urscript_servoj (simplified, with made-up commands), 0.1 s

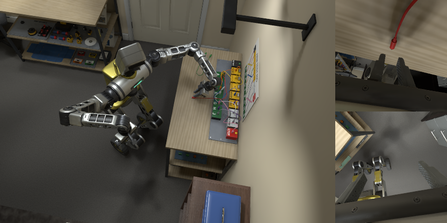R joints -7 126 30 107 -49 96 -148, 339 -318 335, 0 0 -100, 0 -100 0, 110. L joints 79 66 -91 88 -66 99 55, 355 335 59, -47 -31 -82, 56 -83 -1, 26. Torso joints 324. Base. Camera 836 -627 1634, -30 39 -87, 77 64 3
right: servoj([-0.1202, 2.2044, 0.5289, 1.8733, -0.8568, 1.6817, -2.5853])
right: rq_move(0)
left: servoj([1.3773, 1.1598, -1.5954, 1.5352, -1.1499, 1.7205, 0.9646])
left: rq_move(196)
set_torso([0.324])
set_base([0.000, 0.000, 0.0000])

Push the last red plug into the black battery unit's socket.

right: servoj([-0.1212, 2.2049, 0.5286, 1.8731, -0.8567, 1.6813, -2.5854])
left: servoj([1.3704, 1.1611, -1.5946, 1.5358, -1.1480, 1.7087, 0.9625])
set_base([0.000, 0.000, -0.0001])
